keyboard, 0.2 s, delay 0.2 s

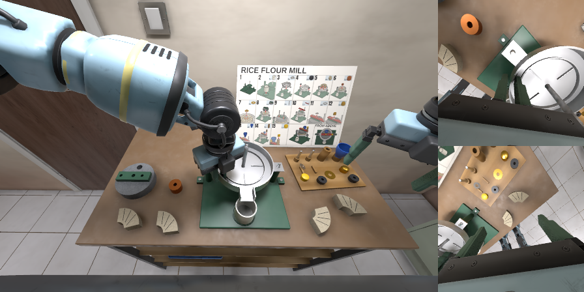R 341 274 186, 0 100 0, 85 0 -53, 110. L 0 373 237, 0 100 1, 87 -1 49, 15. Base. Head 0 47. Camera 475, 0 73 68, 100 0 0

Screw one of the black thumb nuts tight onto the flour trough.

R> a1 f19 w19 q15 x45 L> a20 r26 s3
